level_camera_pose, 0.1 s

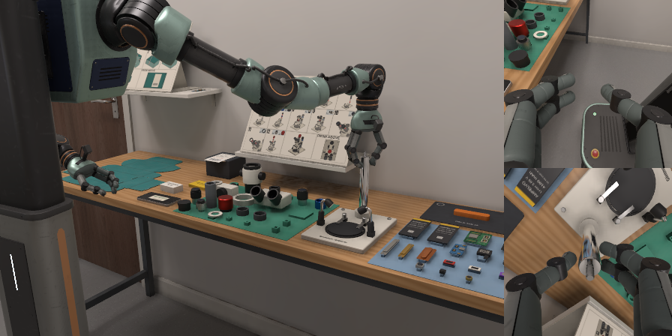R 308 351 1291, 0 100 0, -97 0 -25, 26, tips 0 -22 145, 12 21 146, -12 21 147. L -447 430 1350, 77 47 -43, -48 0 -88, 30, tips 0 24 145, 12 -23 146, -12 -23 146. Base. Camera 532, -1 27 96, 100 3 0
R577588573500600500403500475026t500500500i500500500m500500500 L388608587577547457452500412030t500500500i500500500m500500500 B500500500

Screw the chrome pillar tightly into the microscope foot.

R577588573500600500403500476022t500504500i500496500m500496500 L388608588577547457452500412029
